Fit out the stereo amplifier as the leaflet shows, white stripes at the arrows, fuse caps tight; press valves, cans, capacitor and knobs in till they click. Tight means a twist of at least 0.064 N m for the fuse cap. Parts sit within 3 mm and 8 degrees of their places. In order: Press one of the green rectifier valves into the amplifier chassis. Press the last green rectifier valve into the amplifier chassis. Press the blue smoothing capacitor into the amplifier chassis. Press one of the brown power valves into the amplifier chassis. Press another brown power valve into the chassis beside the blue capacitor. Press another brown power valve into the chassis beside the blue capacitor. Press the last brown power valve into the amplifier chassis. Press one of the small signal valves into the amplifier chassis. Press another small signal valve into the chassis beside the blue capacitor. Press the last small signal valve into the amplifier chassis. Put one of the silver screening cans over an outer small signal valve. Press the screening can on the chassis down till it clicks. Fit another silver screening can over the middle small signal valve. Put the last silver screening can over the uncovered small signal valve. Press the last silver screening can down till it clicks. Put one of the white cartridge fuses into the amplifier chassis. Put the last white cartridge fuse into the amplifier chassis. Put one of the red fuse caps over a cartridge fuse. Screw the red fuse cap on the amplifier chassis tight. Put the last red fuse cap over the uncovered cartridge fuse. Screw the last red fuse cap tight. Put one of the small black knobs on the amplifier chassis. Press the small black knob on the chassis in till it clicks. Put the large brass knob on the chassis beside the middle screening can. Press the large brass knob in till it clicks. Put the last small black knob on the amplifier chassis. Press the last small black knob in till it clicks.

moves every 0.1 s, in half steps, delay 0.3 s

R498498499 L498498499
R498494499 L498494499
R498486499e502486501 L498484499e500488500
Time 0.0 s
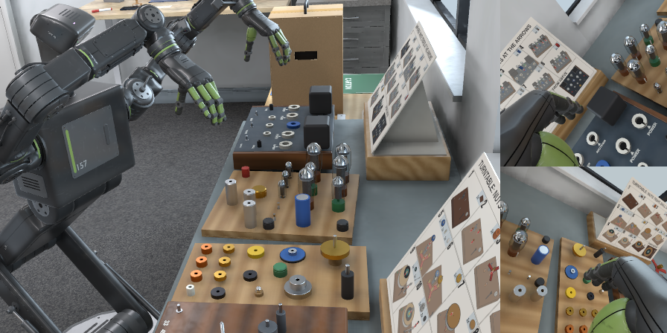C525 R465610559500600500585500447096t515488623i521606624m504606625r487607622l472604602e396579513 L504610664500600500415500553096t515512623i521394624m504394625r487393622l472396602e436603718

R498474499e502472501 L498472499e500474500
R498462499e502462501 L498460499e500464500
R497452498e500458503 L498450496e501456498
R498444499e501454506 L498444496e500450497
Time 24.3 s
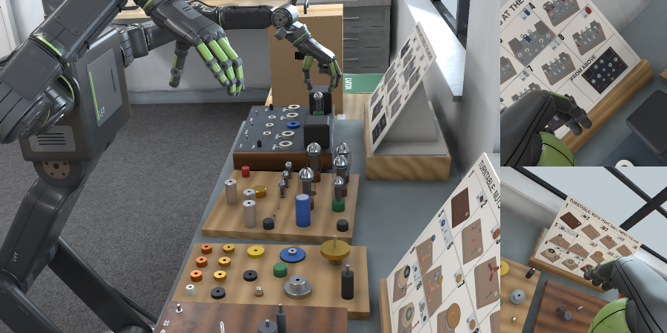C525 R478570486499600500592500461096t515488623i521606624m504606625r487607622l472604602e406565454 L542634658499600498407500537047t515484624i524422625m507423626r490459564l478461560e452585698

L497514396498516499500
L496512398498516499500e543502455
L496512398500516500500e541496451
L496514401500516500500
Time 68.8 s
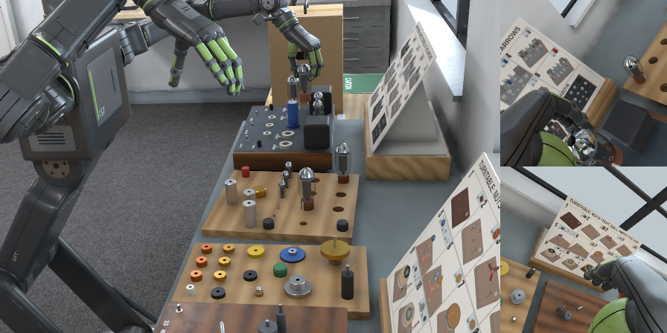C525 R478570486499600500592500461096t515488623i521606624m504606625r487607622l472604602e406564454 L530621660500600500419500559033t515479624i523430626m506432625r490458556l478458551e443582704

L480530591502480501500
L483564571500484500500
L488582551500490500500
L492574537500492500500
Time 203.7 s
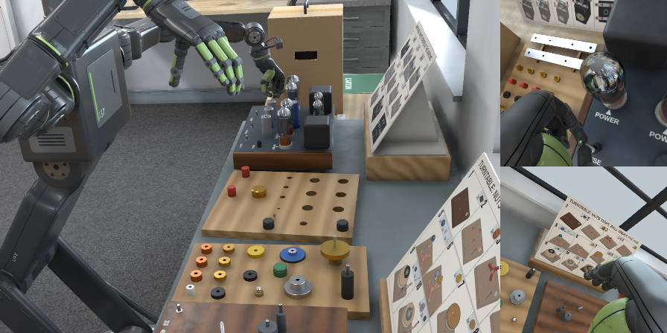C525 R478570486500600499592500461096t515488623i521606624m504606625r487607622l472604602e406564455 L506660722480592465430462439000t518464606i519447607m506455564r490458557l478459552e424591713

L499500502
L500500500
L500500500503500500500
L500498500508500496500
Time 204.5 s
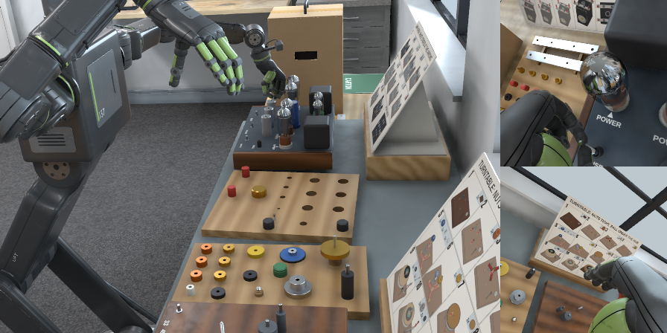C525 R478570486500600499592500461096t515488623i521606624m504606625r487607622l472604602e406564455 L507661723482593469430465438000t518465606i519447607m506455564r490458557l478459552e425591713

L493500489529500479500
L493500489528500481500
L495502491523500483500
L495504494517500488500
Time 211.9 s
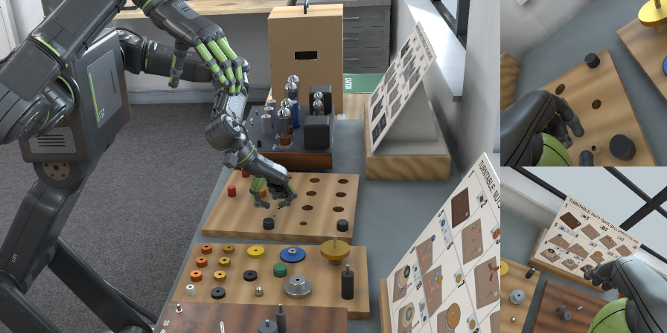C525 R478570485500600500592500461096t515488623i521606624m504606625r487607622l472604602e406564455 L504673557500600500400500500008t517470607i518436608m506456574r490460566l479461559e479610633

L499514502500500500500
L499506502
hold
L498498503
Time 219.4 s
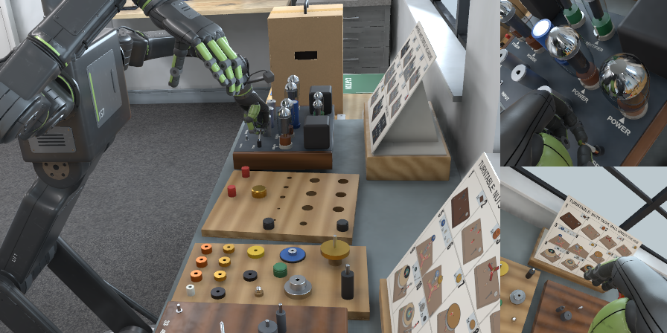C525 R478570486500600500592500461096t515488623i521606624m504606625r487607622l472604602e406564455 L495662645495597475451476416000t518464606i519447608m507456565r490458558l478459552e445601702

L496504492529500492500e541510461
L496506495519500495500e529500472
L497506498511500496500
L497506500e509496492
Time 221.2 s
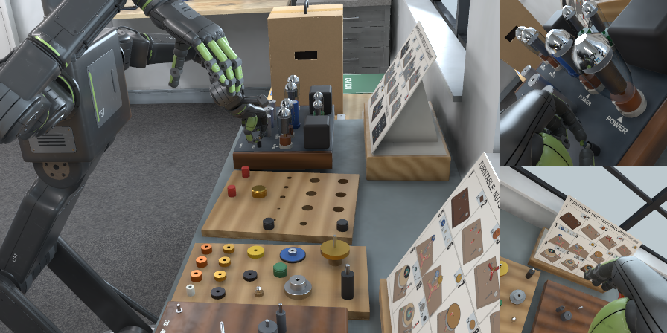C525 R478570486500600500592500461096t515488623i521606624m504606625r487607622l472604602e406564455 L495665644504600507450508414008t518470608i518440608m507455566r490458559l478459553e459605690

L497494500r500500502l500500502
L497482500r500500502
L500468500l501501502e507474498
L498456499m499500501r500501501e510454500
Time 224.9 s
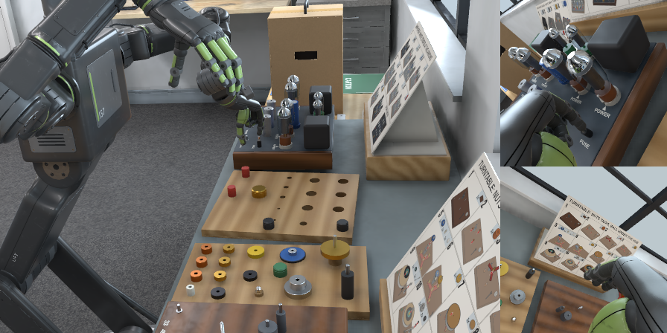C525 R478571485500600500592500461096t515488623i521606624m504606625r487607622l472604602e406564455 L490658628502600503432503426030t515485625i515424626m506457575r490460566l479461560e470589679

L491518483497508500500t500499500i500503500
L493508492t500493499i500507499m500500498r500500498l500500498
L497502500t500499500i500501500m499500500r500500501l500500499
L499500502500500500500t500499500i500498500r500500501l500500501
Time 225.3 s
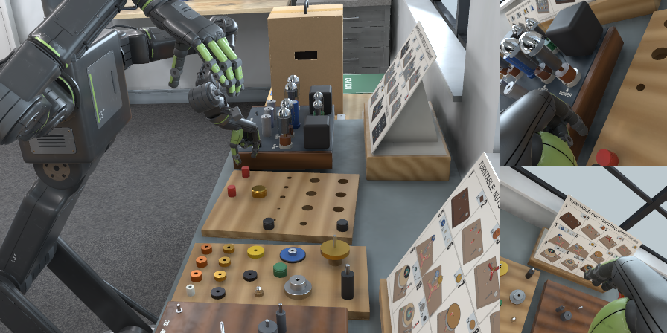C525 R478570485500600500592500461096t515488623i521606624m504606625r487607622l472604602e406565455 L487666619500600500424500435024t515482624i515428626m506457575r490460566l479461560e473593673

Lm500500501l500500501
L499498502500502500500
L498498503500504500500
L498502503500508500500
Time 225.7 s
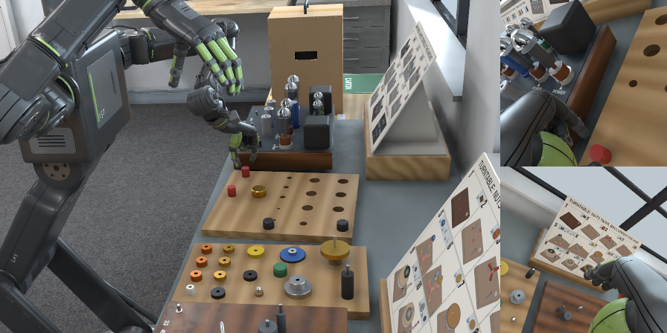C525 R478570486500600500592500461096t515488623i521606624m504606625r487607622l472604602e406565455 L486667618500600500423500436020t515479624i515430625m506457574r490460566l479461560e473594673

L498508503500512500500
L496514502500514500500
L496522502500514500500
L497526500500510500500
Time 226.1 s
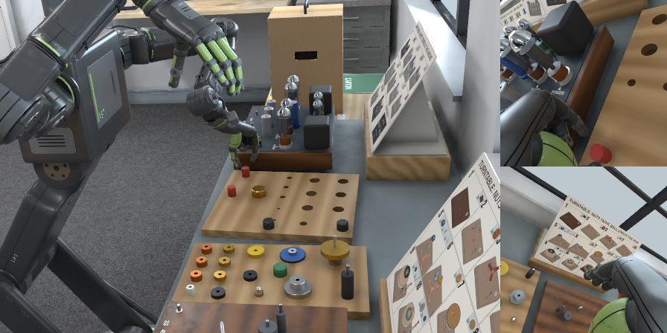C525 R478570485500600500592500461096t515488623i521606624m504606625r487607622l472604602e406565455 L486668618500600500421500439021t515478624i515429625m506457574r490460566l478461560e473594673

L499520502498506499500
L499510502
L499502502
L499500502500500500500
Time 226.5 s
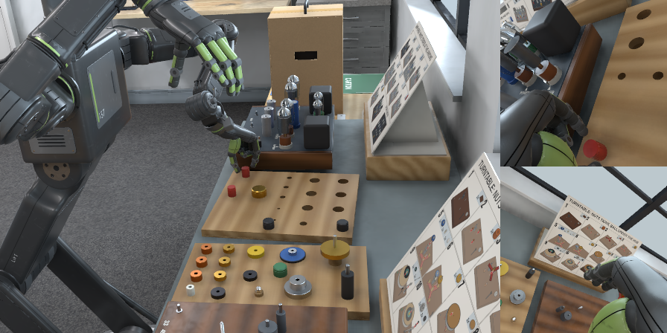C525 R478570486500600500592500461096t515488623i521606624m504606625r487607622l472604602e406565455 L486673618500600501415500447021t515478624i515429625m506457574r490460566l478461560e472596675

hold
hold
Lt500494500i500505500
hold
Lt500495500i500505500
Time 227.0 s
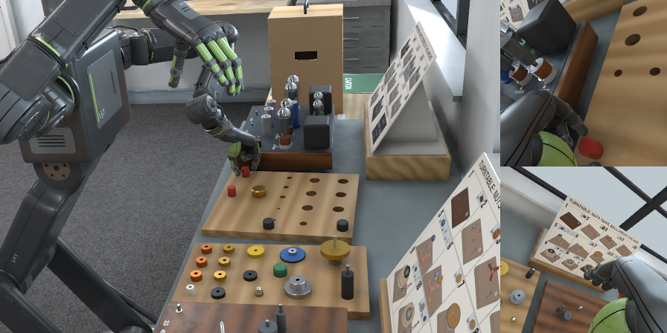C525 R478570485500600500592500461096t515488623i521606624m504606625r487607622l472604602e406565455 L486674618500600500415500447021t515478624i515429625m506457574r490460566l478461560e472597675

Lt500496500i500505500
Lt500496500i500505500
Lt500496500i500505500
Lt499496500i500506500
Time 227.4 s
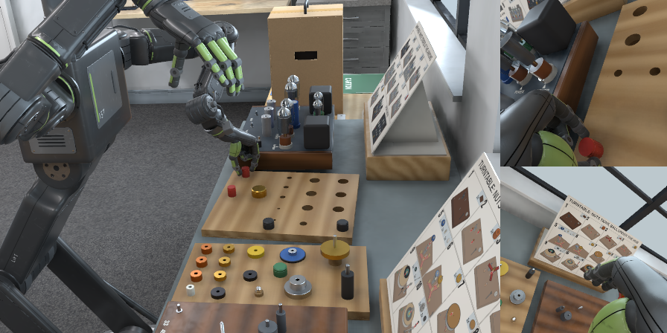C525 R478570485500600500592500461096t515488623i521606624m504606625r487607622l472604602e406565455 L486674618500600500415500447012t515472624i516434626m506457574r490460566l478461560e472597675

Lt500498499i500504499
Lt500493498i501507497m500500497r500500498l501500498
Lt501491497i501508497r500500497
L499496502t501490497i501508497m500500497r500500497l501500497
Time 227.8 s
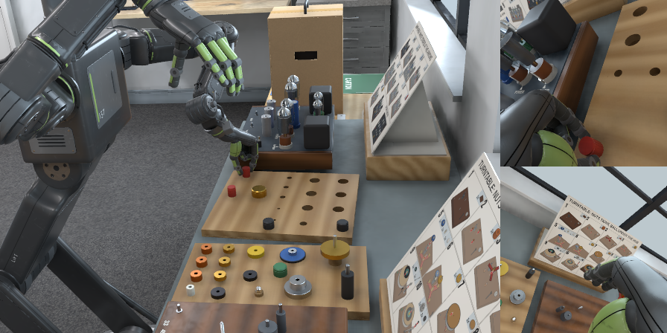C525 R478570485500600500592500461096t515488623i521606624m504606625r487607622l472604602e406565455 L486674618500600500415500447008t515470625i515438626m506457574r490460566l478461560e472597675

L499488502t501491498i501507498m500500497r500500497e501488498
L499476507t501495499i501505499m500500497r500500497l500500497
L501460516m500500497r500500497
L502446530m500500497r500499498l500499498
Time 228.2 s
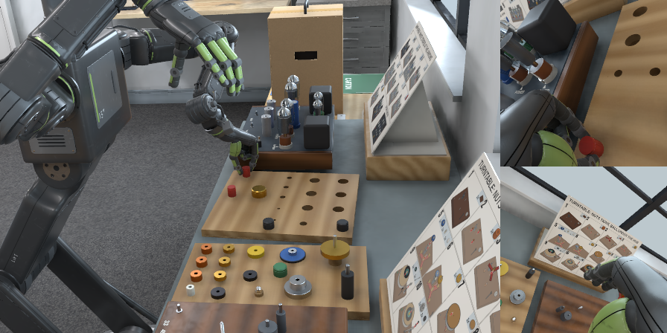C525 R478570486500600500592500461096t515488623i521606624m504606625r487607622l472604602e406565455 L486674618500600500415500447006t515469624i515439625m506456571r490460563l479461557e472597675

L508434549
L513430568e441452576
L515436582e425460581
L517446589t500494499
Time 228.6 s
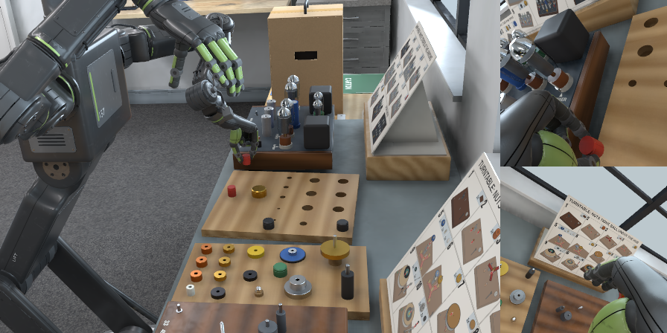C525 R478571485500600500592500461096t515488623i521606624m504606625r487607622l472604602e406564455 L487664623500600500415500447007t515469624i516439625m507456567r490459560l479460554e469591679

L519452590r499499499
L519458593503500500500t501493498i501507498
L519460593t501492498i501508498m500500499r500499498l500499499
L521464594t501491497i501509497m500499498r500499498l500499498
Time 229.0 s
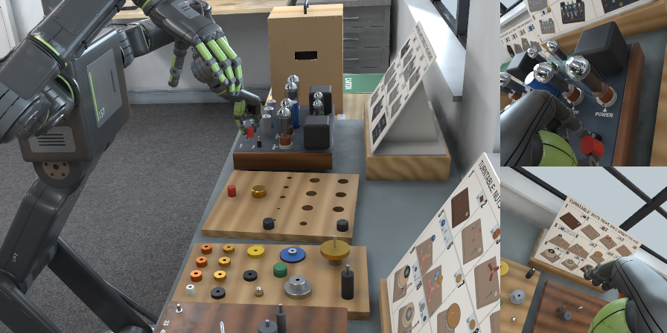C525 R478570486500600500592500461096t515488623i521606624m504606625r487607622l472604602e406564455 L490651640500600499415499447007t515469624i516439625m507456567r490459560l479460554e453583697

L521474597t501490497i501510497m500500497r500499498
L518486600t501489497i501511497m500499498r500499498
L518494600i502511497m500499498l500499499
L520496602
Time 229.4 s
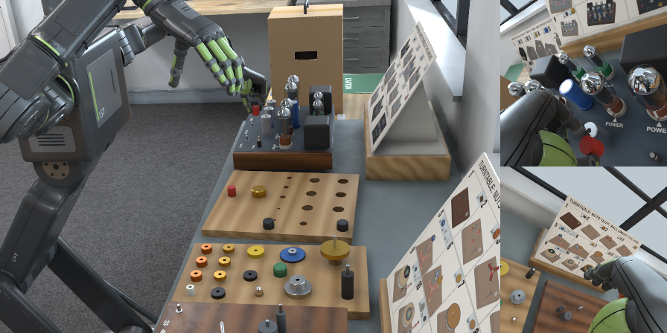C525 R478570486500600500592500461096t515488623i521606624m504606625r487607622l472604602e406564455 L495643661499600500415499447006t515469624i516439625m507456565r490458558l478459552e432585710

L521496600t501489497
L521496600e458518505
L520498599e469518501
L520502599
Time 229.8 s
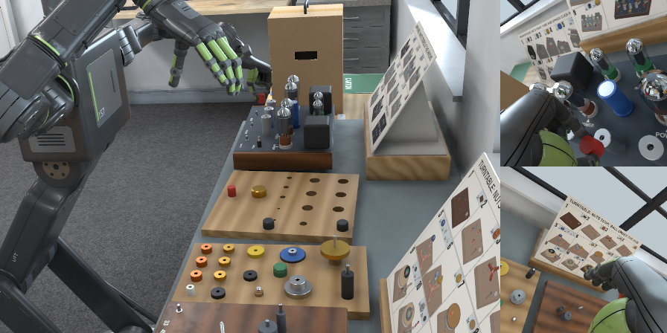C525 R478570486500600500592500461096t515488623i521606624m504606625r487607622l472604602e406564455 L499642683499600500415499447006t515468624i516439626m507455563r490457556l478458551e417590714

L521514594
L518530587
L515536569
L509536550
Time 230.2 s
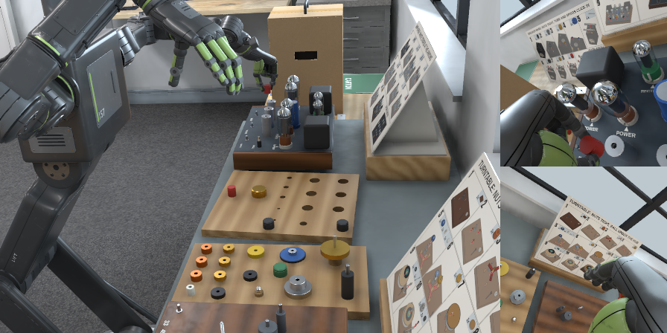C525 R478570486500600500592500461096t515488623i521606624m504606625r487607622l472604602e406564455 L504643705499600500415499447006t515468624i516439626m507455563r490457556l478458551e410593715

L505526529
L502516514t501490497
L499506504t501493499i501507498
Lt501495499i500505498m500501501r500500501l501501501
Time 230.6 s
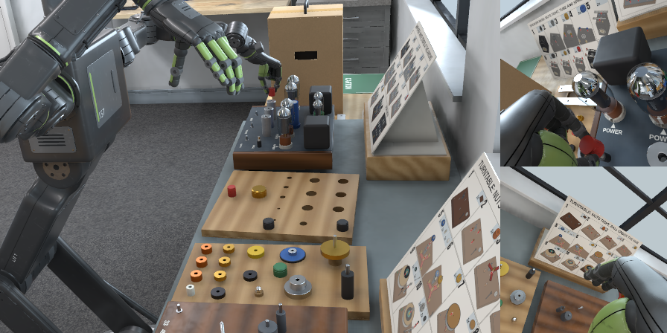C525 R478570486500600499592500461096t515488623i521606624m504606625r487607622l472604602e406564455 L507652720499600500415499447006t515468624i516439626m507455563r490457556l478458551e410593715

Lm500501502r500501502
Lm500501503l501501502
Li501505499
hold
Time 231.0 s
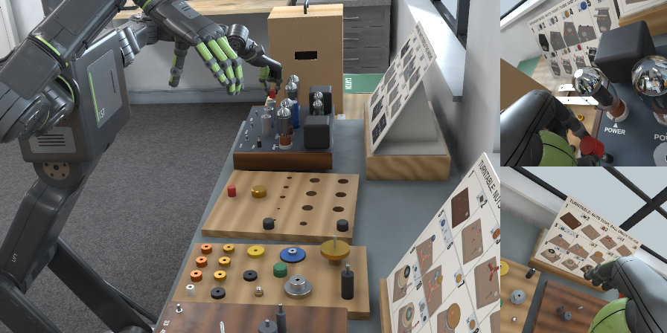C525 R478570486500600499592500461096t515488623i521606624m504606625r487607622l472604602e406564455 L507653721500600500415500447007t515469625i515439625m507455564r490457557l478459552e410593715

hold
L498496496
hold
hold
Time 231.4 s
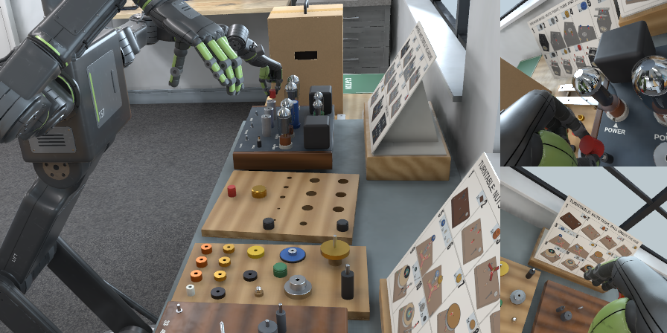C525 R478570486500600499592500461096t515488623i521606624m504606625r487607622l472604602e406564455 L507653720500600500415500447007t516469624i516438626m507456566r490458559l479459553e410593715

L496500499
L494504501
L492506501
L490504503501500498500
L492504501
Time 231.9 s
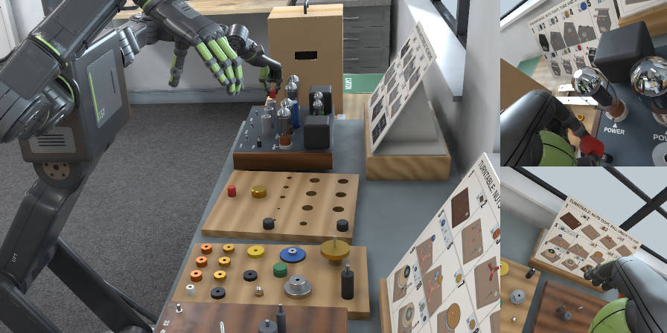C525 R478570486500600499592500461096t515488623i521606624m504606625r487607622l472604602e406564455 L506653720500600500415500447007t516469624i516438626m507456566r490458559l479459553e410593715

L496506499
L498508499
L498510499
L498510499
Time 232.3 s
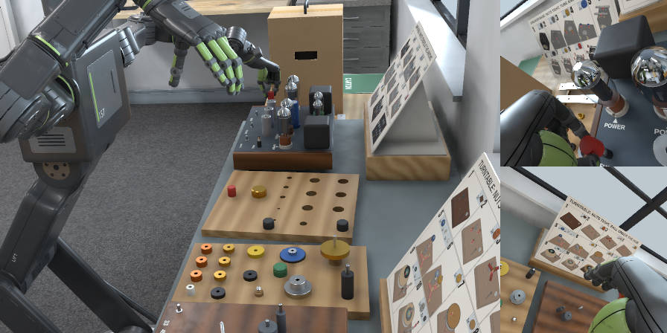C525 R478570486500600499592500461096t515488623i521606624m504606625r487607622l472604602e406564455 L505655721500600501415501447007t516469624i516438626m507456566r490458559l479459553e409593715

L498510499
L498506499
L498504499
L498506499
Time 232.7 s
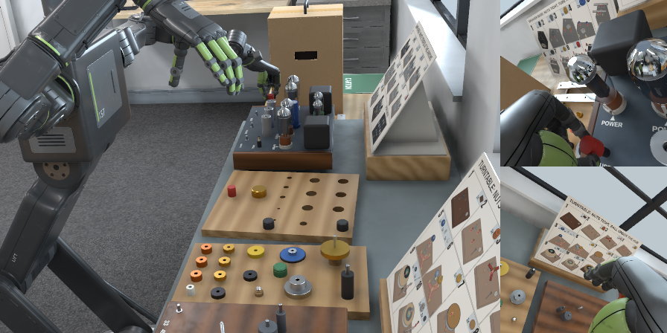C525 R478570486500600499592500461096t515488623i521606624m504606625r487607622l472604602e406564455 L505657721500600501415501447007t516469624i516438626m507456566r490458559l479459553e409593715

L498506499
L498504499
L498502499500502500500
L498502499500514500500
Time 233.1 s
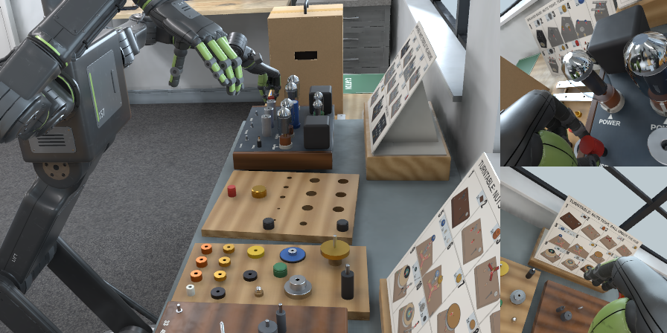C525 R478570486500600499592500461096t515488623i521606624m504606625r487607622l472604602e406564455 L505659721500600501415501447007t516469624i516438626m507456566r490458559l479459553e410593715

L498500496500530500500
L497500498500544500500e486508499
L500500497500554500500i501508498r500500501
L500500497500562500500t501494499i502510497r499500500
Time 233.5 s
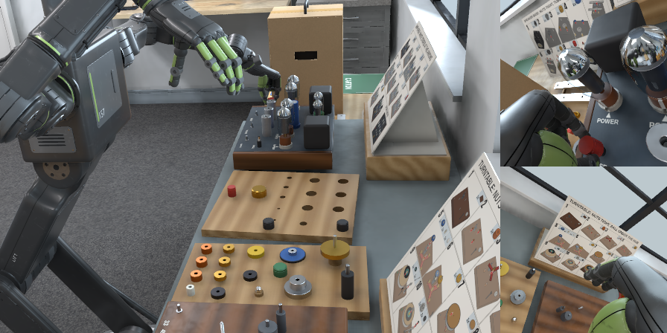C525 R478570486500600499592500461096t515488623i521606624m504606625r487607622l472604602e406564455 L505660721500600501411501454007t515469624i516438626m507456566r490458559l479459553e409593715

L497500498500564500500t501493498i502511497m500500499r499499499l500500499
L497500498500560500500t501492498i502512497m500499498r500499498l500499498
L498500496500556500500t502491497i502513496r500499498
L498500496500548500500m500500498
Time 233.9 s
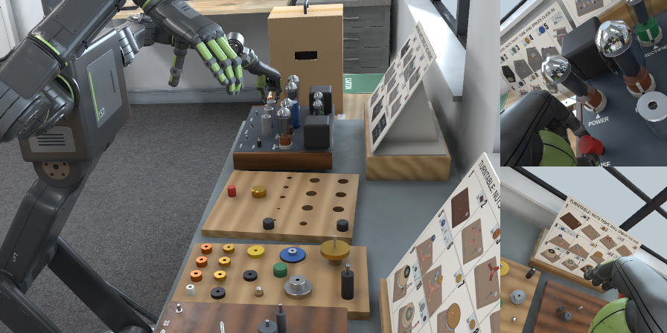C525 R478570486500600499592500461096t515488623i521606624m504606625r487607622l472604602e406564455 L505660721500600501401500487006t515468624i515438626m507456566r490458559l479459553e408594715

L495500496500538500500t502490497r500500499
L495500496500522500500m500500499
hold
hold
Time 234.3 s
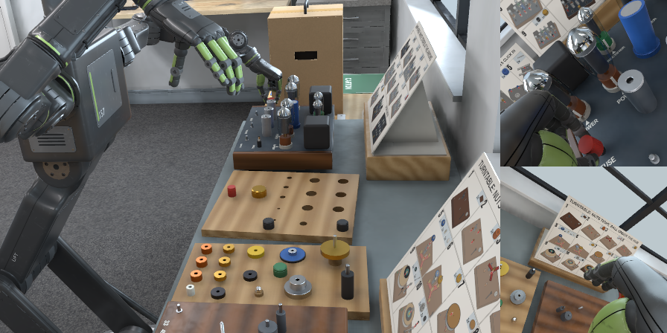C525 R478570486500600499592500461096t515488623i521606624m504606625r487607622l472604602e406564455 L506660721501600500404501528006t515468624i516439626m507455564r490457557l478458551e412593715

hold
L497496498500500500500
hold
hold
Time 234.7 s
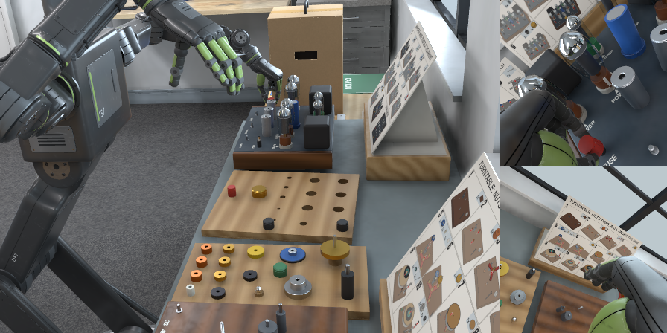C525 R478570486500600499592500461096t515488623i521606624m504606625r487607622l472604602e406564455 L506660721502600500407502537006t515468624i516439626m507455563r490457556l478458551e414592715

hold
L497496498
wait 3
Lt501493498i501509497
L495498496t500498499i500503499
L495498496500500503500t500501500i500499500
L494498498t500503500i500497500
Lt500506500i500494500m500500501
Lt500515500i500485499m500499503r500502504l500502504
Lt500511500i500486499m500500505r500501504l500501503
